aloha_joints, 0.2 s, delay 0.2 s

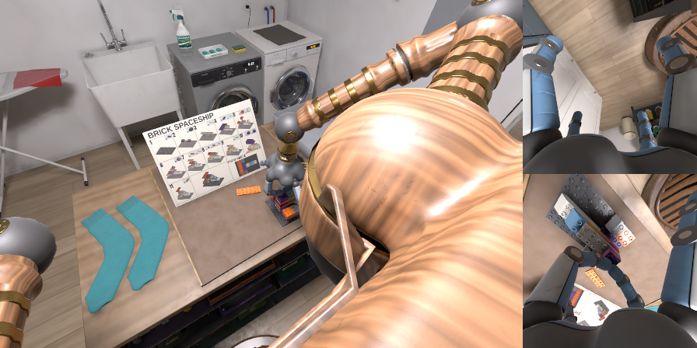R joints 95 109 -124 136 79 -53 -31, 361 -504 983, 0 0 -100, 35 94 0, 0, tips 0 -9 163, 142 0 162, 0 9 163, -146 0 158. L joints -28 77 87 116 -79 -98 4, 554 476 1067, 0 0 -100, 0 -100 0, 195, tips 0 110 179, 110 0 179, 0 -110 179, -110 0 179. Torso joints 422. Base. Head -50 48. Camera 87 -63 1664, 43 -50 -75, -76 -65 0
[-0.492, 1.340, 1.520, 2.019, -1.381, -1.715, 0.064, 1.00, 0.000, 0.110, 0.179, 0.110, 0.000, 0.179, 0.000, -0.110, 0.179, -0.110, 0.000, 0.179, 1.651, 1.905, -2.167, 2.368, 1.378, -0.920, -0.536, 0.00, 0.000, -0.009, 0.163, 0.142, 0.000, 0.162, 0.000, 0.009, 0.163, -0.146, 0.000, 0.158, 0.422, 0.000, 0.000, 0.000, -0.866, 0.844]

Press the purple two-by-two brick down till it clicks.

[-0.492, 1.340, 1.520, 2.019, -1.381, -1.715, 0.064, 1.00, 0.000, 0.110, 0.179, 0.110, 0.000, 0.179, 0.000, -0.110, 0.179, -0.110, 0.000, 0.179, 1.642, 1.879, -2.189, 2.356, 1.346, -0.921, -0.524, 0.00, 0.000, -0.006, 0.161, 0.137, 0.000, 0.166, 0.000, 0.003, 0.161, -0.139, 0.000, 0.164, 0.422, 0.000, 0.000, 0.000, -0.865, 0.844]
